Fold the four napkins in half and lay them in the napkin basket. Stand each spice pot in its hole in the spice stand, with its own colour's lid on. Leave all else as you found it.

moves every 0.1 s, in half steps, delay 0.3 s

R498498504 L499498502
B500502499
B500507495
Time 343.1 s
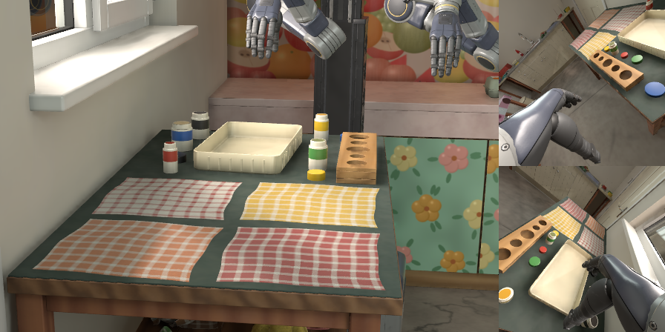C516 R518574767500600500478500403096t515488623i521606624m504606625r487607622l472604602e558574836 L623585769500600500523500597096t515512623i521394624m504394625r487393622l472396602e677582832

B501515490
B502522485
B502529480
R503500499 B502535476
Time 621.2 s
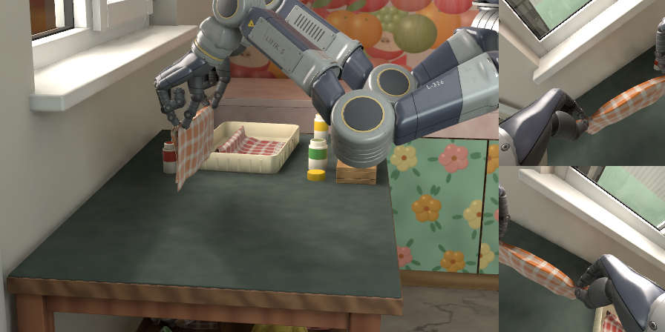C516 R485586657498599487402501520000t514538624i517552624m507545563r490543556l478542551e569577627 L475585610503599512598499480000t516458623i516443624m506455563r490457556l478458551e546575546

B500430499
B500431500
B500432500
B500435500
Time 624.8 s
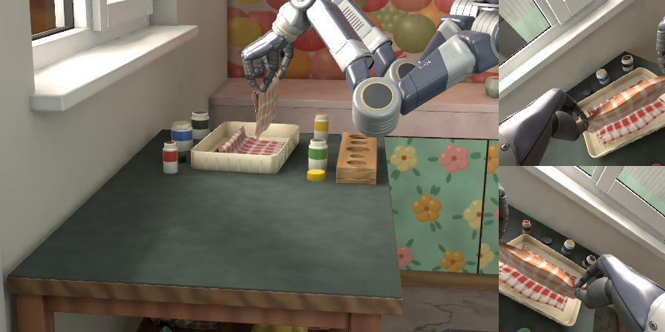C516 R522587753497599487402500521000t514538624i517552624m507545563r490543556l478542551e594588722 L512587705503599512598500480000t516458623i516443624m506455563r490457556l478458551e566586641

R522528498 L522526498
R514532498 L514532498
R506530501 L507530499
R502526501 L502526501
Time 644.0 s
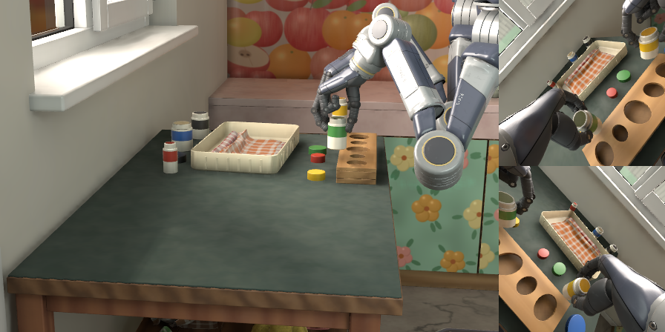C516 R561605748500600500401500488029t515524624i524568625m507568625r490543556l478542551e624613724 L553605690500600500589500454034t515479625i524429626m506429625r490457556l478458551e594608625

R520500457e532506499 L523498483e521502486
R519500460 L522500484i498512497e522498480
R518508466 L518508487e529500479
R513516475 L514516490e536508487
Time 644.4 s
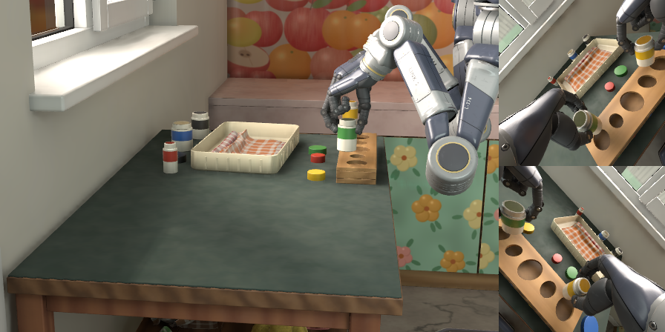C516 R566605737500600500401500488029t515524624i524568625m507568625r490543556l478542551e633615724 L558605685500600500589500454034t515479625i524429626m506429625r490457556l478458551e600610623

R508518484 L511516492
R507514490 L508512497
R505506496
hold
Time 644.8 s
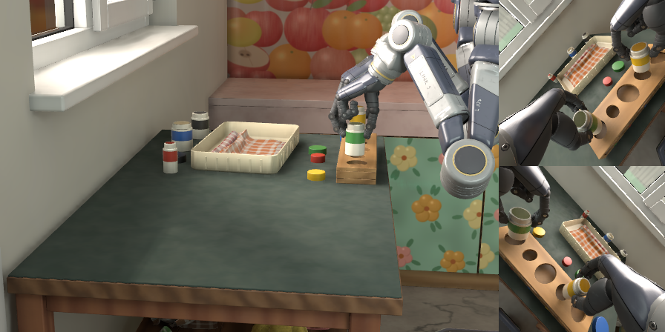C516 R569607730500600500401500487029t515524624i524568625m507568625r490543556l478542551e639617726 L562607682500600500589500454034t515479625i524429626m506429625r490457556l478458551e607611620

L503498499
hold
hold
hold
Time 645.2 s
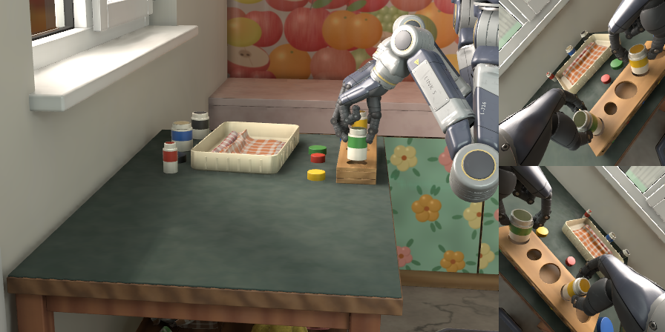C516 R570609728500600500401500488029t515524624i524568625m507568625r490543556l478542551e641618728 L562609682500600500589500454034t515479625i524429626m506429625r490457556l478458551e610613620

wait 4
R503502504 L501500503
R503506504502502501500 L501506503500502500500
R503508504 L502510501
R504510502 L502510501
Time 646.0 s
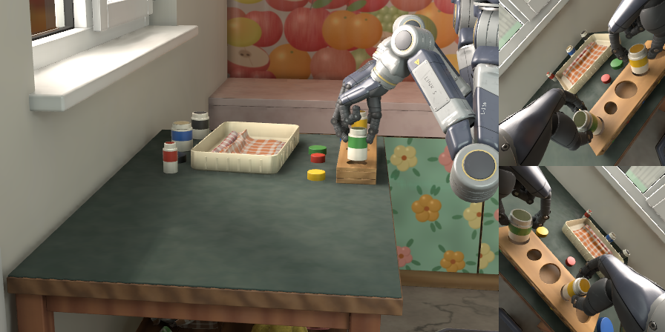C516 R570609728500600500401500487029t515524624i524568625m507568625r490543556l478542551e641618728 L562609681500600500589500454034t515479625i524429626m506429625r490457556l478458551e610613620

R502510501 L502508501
R502510501 L504510502
R502510501 L502510501
R502510501 L502510501
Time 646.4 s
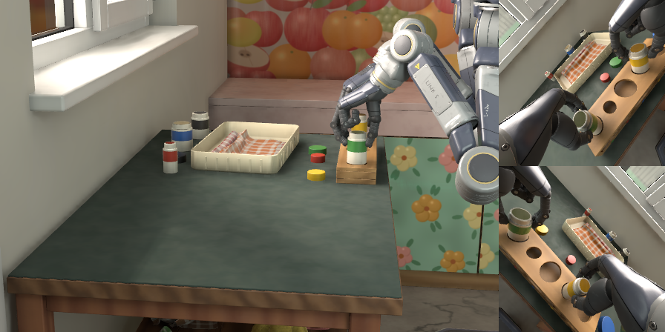C516 R570612728500600501401500488029t515524624i524568625m507568625r490543556l478542551e643620731 L562612681500600500588500453034t515479625i524429626m506429625r490457556l478458551e613614621

R503510504 L502508501
R503510504 L502508501
R502508501 L502510501
R502510501 L504510502
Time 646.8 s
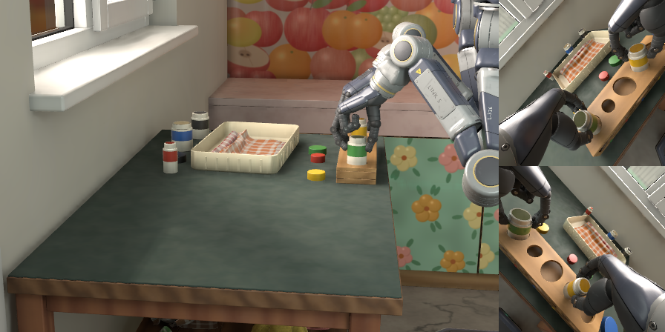C516 R570614728500600501401500488029t515524624i524568625m507568625r490543556l478542551e644621734 L562614681500600500588500453034t515479625i524429626m506429625r490457556l478458551e616616622

R502510501 L502508501
R502508501 L502508501
R502506501 L502508501
R502506501 L504506502
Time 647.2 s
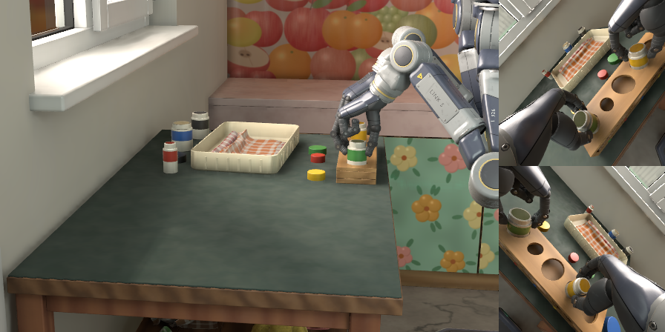C516 R570617728500600501401500488029t515524624i524568625m507568625r490543556l478542551e646623737 L562617681500600500588500453034t515479625i524429626m506430625r490457556l478458551e620617623

R502498501 L502498501
hold
hold
hold
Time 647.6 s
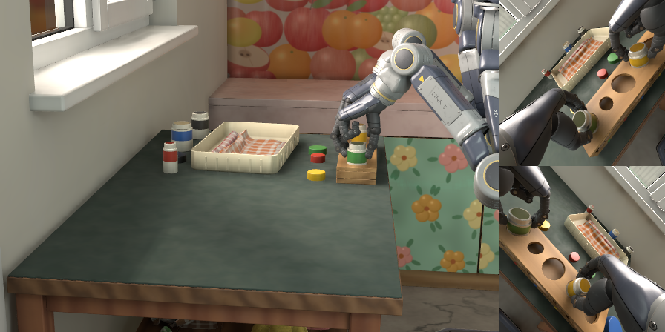C516 R570617728499600501401499488029t515524624i524568625m507568625r490543556l478542551e646623739 L562617681500600500589500453034t515479625i524429625m506429625r490457556l478458551e622618624

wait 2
R502500501
R502502501
L503500504
R502502501 L501502503
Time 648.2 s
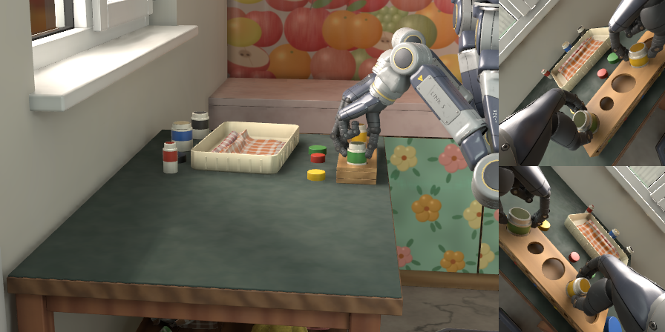C516 R570617728500600501401500488029t515524624i524568625m507568625r490543556l478542551e646623738 L562617681500600500588500453034t515479625i524429625m506430625r490457556l478458551e621618624

Rt503521495i499490498m499490496
R502504501
hold
R502502501 L502500501
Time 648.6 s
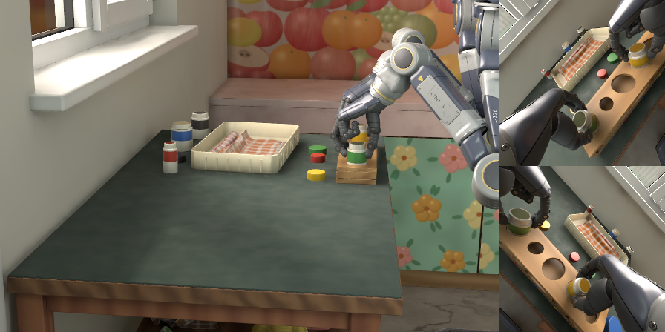C516 R570617728500600501401500488029t515524624i524568625m506568625r490543556l478542551e646623739 L562617681500600500588500453034t515479625i524429625m506430625r490457556l478458551e621618624

hold
hold
R502498501
hold
hold
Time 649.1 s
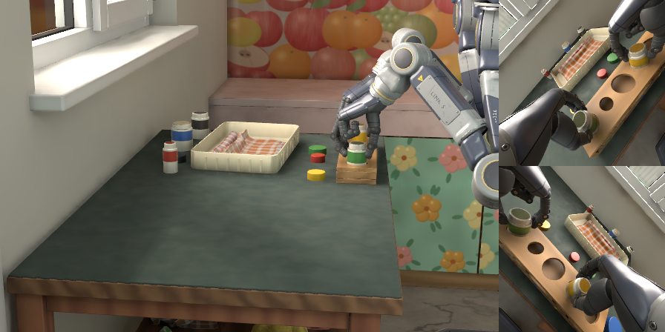C516 R570617728500600501401500488029t516523624i524568626m506568625r490543556l478542551e646623739 L562617681500600500588500453034t515479625i524429625m506430625r490457556l478458551e621618624

hold
R502500501t501513497i499493498m500494498 L502502501t502487498i499507499m500506498
Rt500502500i500499500m500499500 Lt500498500i500501500m500501500
Rt500499500i500501500m500501500 Lt500501500i500499500m500499500
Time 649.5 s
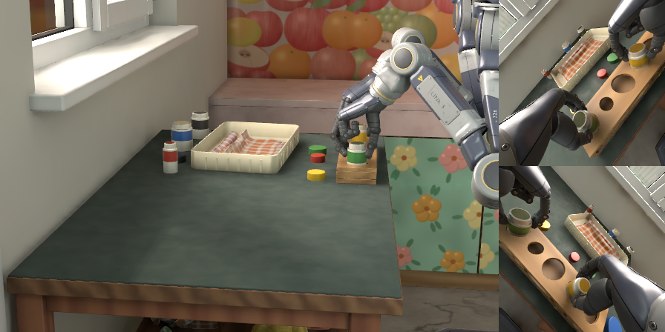C516 R570617728500600501401500488029t516524625i524568626m506568625r490543556l478542551e646623738 L562617681500600500588500453034t515479625i524429625m506430625r490457556l478458551e621618624

Rt500498500i500503500m500503500 Lt500502500i500497500m500497500
Rt500497500i500504500m500504500 Lt500503500i500496500m500496500
Rt500494500i500507500m500506500r500499501l500499501 Lt500505500i500494500m500494500r500501501l500501501
Rt500492500i500508500m500508500r500498504 Lt500507500i500493500m500492500r500500503l500502504
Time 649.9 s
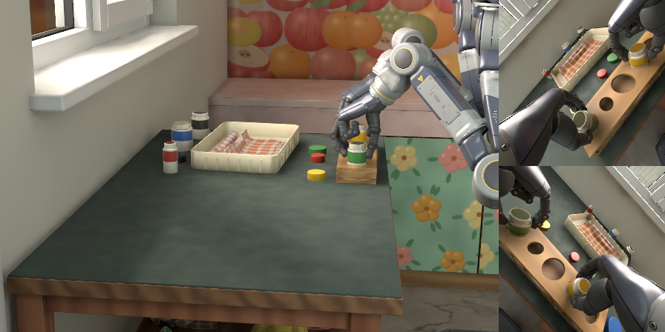C516 R570617728500600501401500488033t516522625i524570626m506569625r490543556l478542551e646623738 L562618681500600500588500453038t514481625i524427626m506428625r490457556l478458551e621618624

Rt499495500m500507500r500499503l500499503 Lr500501504l500501503
Rr500499507l501498506 Lr500503505l501501506
Lt501501500r500502506
Rl500500503 Ll501501504
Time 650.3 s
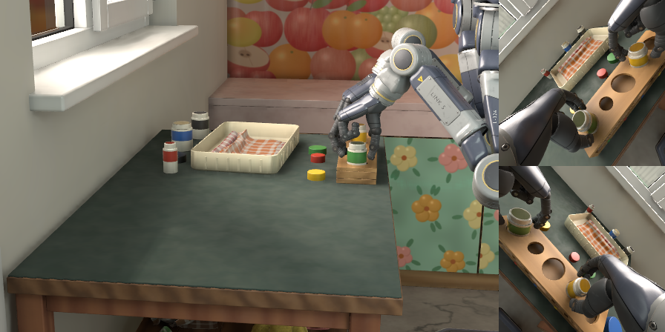C516 R570617728500600501401500488047t516515625i524577626m506576625r490541559l478541552e646623738 L562618681500600500588500453050t514486625i524421626m506421625r490457558l478460553e622618624

Rr500500502l500500502 Lr499499503l500500502
Rr500500502 Lr500500502
Ll500500501
Rl501500501
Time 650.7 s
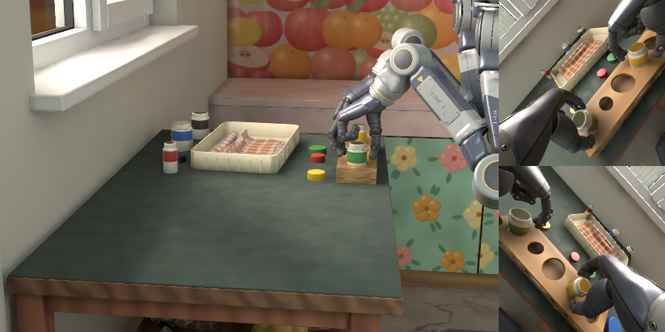C516 R570617728500600501401500488050t515514625i524579626m506579625r490541565l478540558e646623738 L562618681500600500588500453054t515488625i524419626m506419625r490459564l479461559e622618624

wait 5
L501498503
hold
hold
R502488501 L504486502
R504476502 L504472502
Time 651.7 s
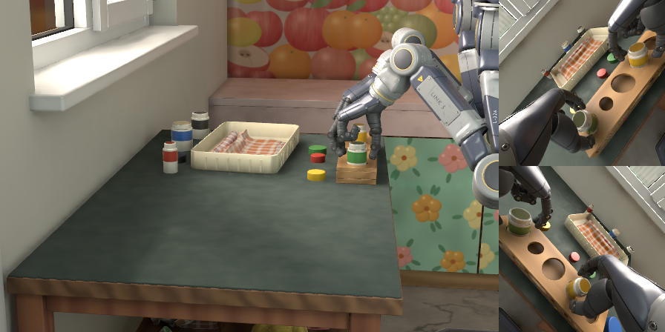C516 R570617728500600501401500488050t515514625i524579626m506579625r490541566l479539559e646623738 L562618681500600500588500453054t515488625i524419626m506419625r490460566l479461560e621618624

R503470504 L502468501
R501470503 L502470501
R499470502 L501468503
R499468502 L499468502
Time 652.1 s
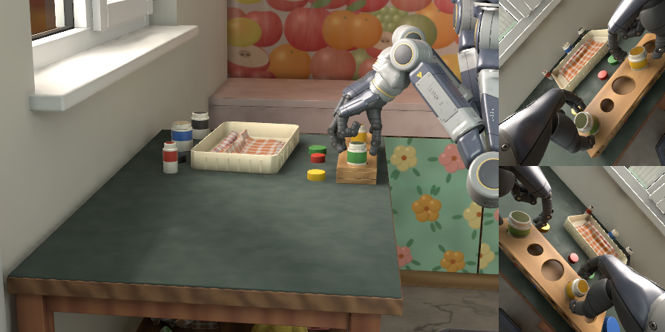C516 R570615728500600501401500488050t515514625i524579626m506579625r490541566l479539559e645622735 L562615682500600500588500453054t515488625i524419626m506419625r490460566l479461560e618617623

R496470503 L496470503
R495472502 L494472503e459466479
R496482503 L496482503e474472480
hold
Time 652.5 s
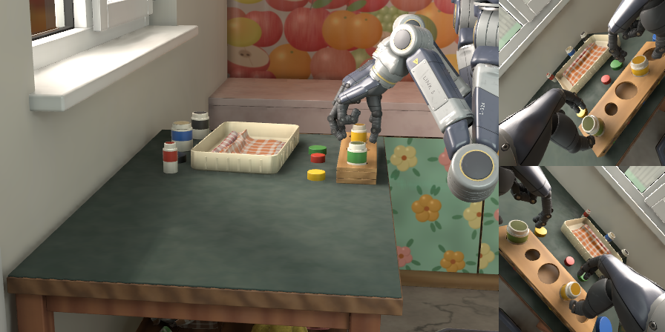C516 R569608729500600501401500488050t515514625i524579626m506579625r490541566l479539559e640618727 L562608682500600500588500453054t515488625i524419626m506419625r490460566l479461560e608612621

hold
R488496510t500496500i500504500m500504500 L487496504t500496500i500504500m500504500
R470492518 L468492506i500502500m500502500
R453490525 L450490505499498502500t500490499i499505499m500505499r500500498l500500498
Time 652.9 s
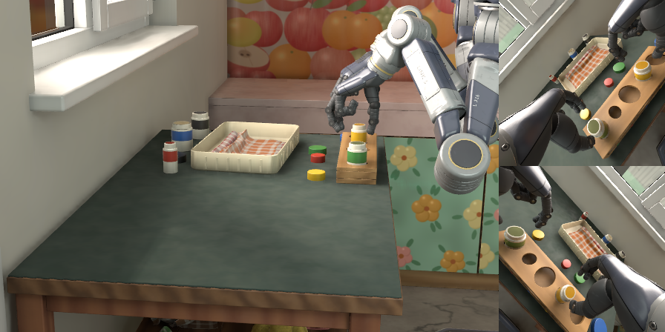C516 R568604729500600501401500488050t515514625i524579626m506579625r490541566l479539559e637615723 L561604682500600500588500453054t515488625i524419626m506419625r490460566l479461560e602607618

R443488531498500499500 L438488506t500498500i500502500m500502500r499500500l501500500
R440488537e439468482 L435486509500498500500t500492499i499505499m500506499r500500499l500500499
R440488537e441468487 L436488510500498500500t500503500i500499500m500500501r500500501l500500501
R439492534e445474498 L436492510i500499500m500499500r500500501
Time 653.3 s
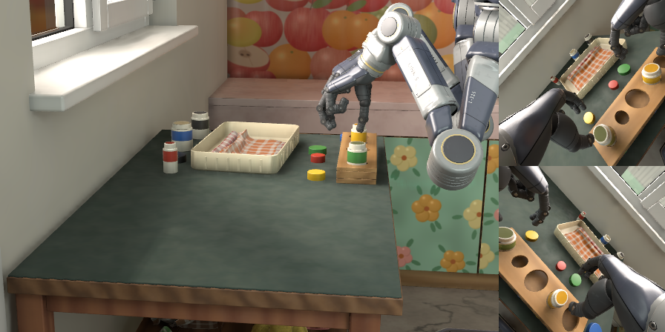C516 R562603732500600501401500488057t515511625i524583626m506583625r490541566l479539559e630612721 L554603683500600500589500454047t515484625i524422625m506422625r490460565l479461559e598605618

R439496534e447476506 L436496510501498503500
R439498536499498502500e448476509 L436498510t500502500
R439500536e451476513 L436498510500498500500
R439500536e452478513 L435498509
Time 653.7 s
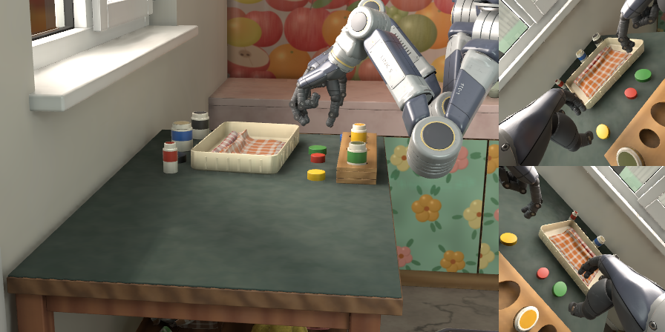C516 R548601740501600500401501488057t515510625i524583626m506583625r490541566l479539559e617605719 L539601684500600500589499455043t515482624i523424625m506424625r490460565l478461559e589599619

R439500536 L435498509
R437500535 L435500509
R437500535 L435500509501498503500
R439500536 L436500510e474476516
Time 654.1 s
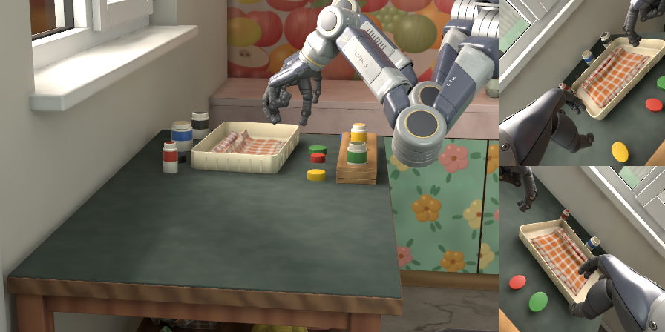C516 R534601747501600499401501487058t515510625i524583626m506583625r490541566l479539559e605600721 L524601686501600500590499456046t515484624i524423625m506423625r490460566l478461560e582595622

R439500536 L436498510
R437500535 L435498507
R437502535 L435500507499498502500
R438502533e462468530 L436502510
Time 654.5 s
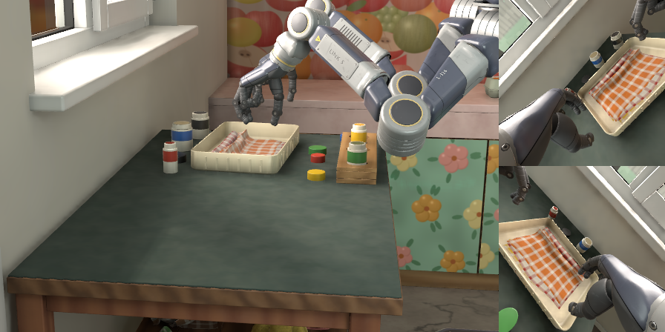C516 R519601755501600499401501487058t515510625i524583626m506583625r490541566l479539559e595594726 L509601688500600500590500457046t515484624i524423625m506423625r490460566l478461560e576590626

R439502531 L436500510
R440500532 L437500508
R440502532 L437502508
R440502529 L439502509
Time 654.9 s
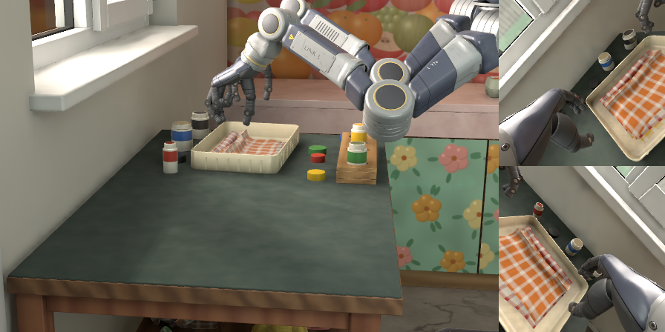C516 R504602762501600500401501487058t515510625i524583626m506583625r490541566l479539559e586588733 L494601690500600500590500457046t515484624i524423625m506423625r490460566l478461560e569584631

R440504528 L440502507499498502500
R442508529 L440508507
R446514526 L442512508
R452522522 L449520507
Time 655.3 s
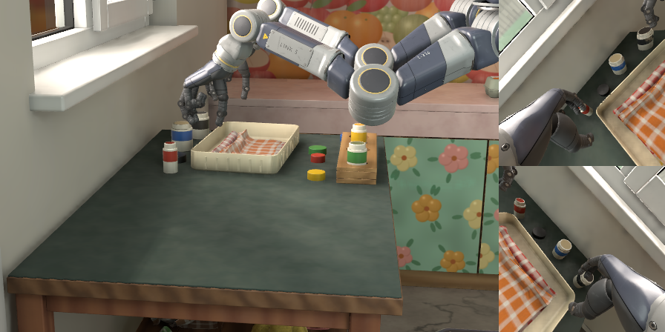C516 R490603769501600500401501487058t515510625i524583626m506583625r490541566l479539559e578580743 L479602692500600500590500457046t515484624i524423625m506423625r490460566l478461560e563578639

R459526517 L459524506
R471520512 L470520502
R483512507 L483514502
R495506502 L496506500
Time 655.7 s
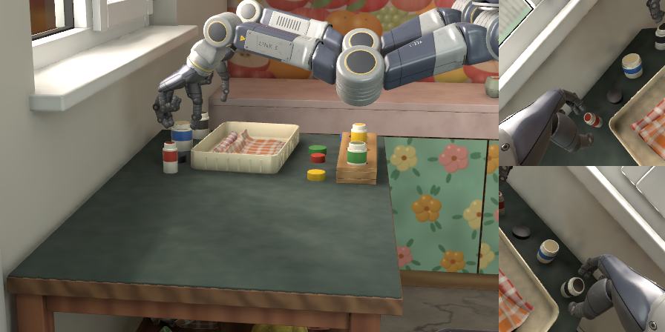C516 R478606775501600499401501487058t515510625i524583626m506583625r490541566l479539559e573573754 L466605693500600500591499458046t515484624i524423625m506423625r490460566l478461560e559571650

hold
hold
hold
hold
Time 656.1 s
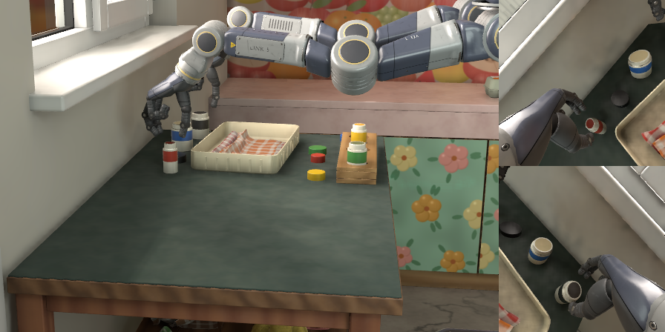C516 R473610777500600500401500487058t515510625i524583626m506583625r490541566l479539559e572569761 L461609694500600499591500458046t515484624i524423625m506423625r490460566l478461560e557567657

hold
hold
R507498499
hold
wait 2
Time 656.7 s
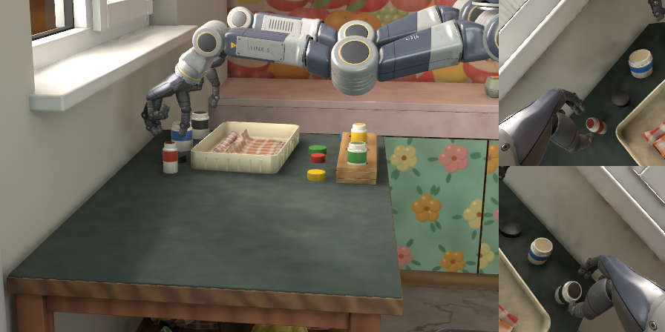C516 R473610777500600500401500488058t515510625i524583626m506583625r490541566l479539559e572570760 L461609694500600499591500458046t515484624i524423625m506423625r490460566l478461560e557568656

R502504501 L504504500
R502510501 L504512500
R502518501500502500500 L504520500503500499500
R504524502 L504524500
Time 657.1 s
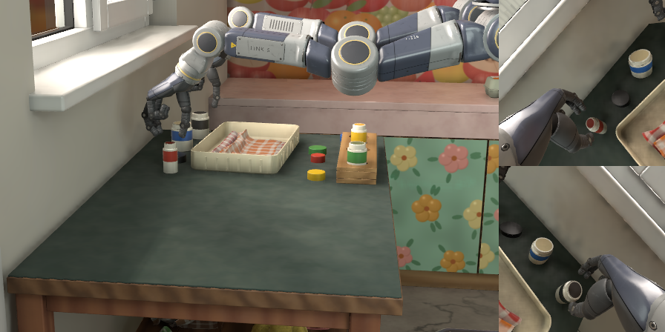C516 R473610777500600500401500488058t515510625i524583626m506583625r490541566l479539559e572570760 L461609694500600499591500458046t515484624i524423625m506423625r490460566l478461560e557568656

R504524502 L504526500
R504524500 L504524500
R504522500 L504522500
R503518499 L504518500
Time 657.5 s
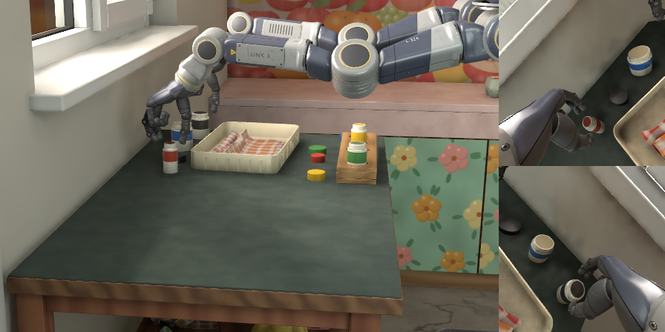C516 R473614777500600500401500488058t515510625i524583626m506583625r490541566l479539559e572571761 L461613694500600501591500458046t515484624i524423625m506423625r490460566l478461560e558570657

R503514499 L504512500
R504508500 L504508500
R504502500
hold
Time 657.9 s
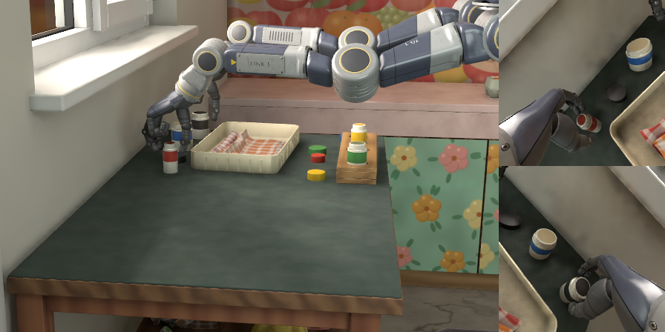C516 R473619777500600500401500488058t515510625i524583626m506583625r490541566l479539559e573573761 L461619694500600501591500458046t515484624i524423625m506423625r490460566l478461560e558572657

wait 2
Rt500505500i500495500m500495500 Lt500495500i500505500m500505500
L504498500
Rm500495500 Lt500495500i500505500
Rt500504500i500495500m500495500 Lt500496500i500505500m500505500
